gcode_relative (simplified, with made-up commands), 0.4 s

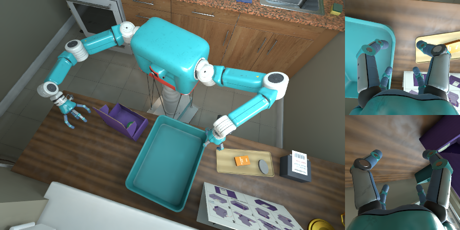R 618 -196 121, 7 59 -81, -9 81 58, 106, tips 0 -59 123, 59 0 124, 0 60 123, -60 0 123. L 317 477 147, 0 0 -100, -92 39 0, 77, tips 0 45 123, 45 0 123, 0 -45 123, -45 0 123. Base. Camera 635 436 991, -35 -23 -91, -57 82 1

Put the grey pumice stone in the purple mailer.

T2 G91 G1 X-22.0 Y92.2 Z0.3 A0.4 B0.2 C5.4 S77.4
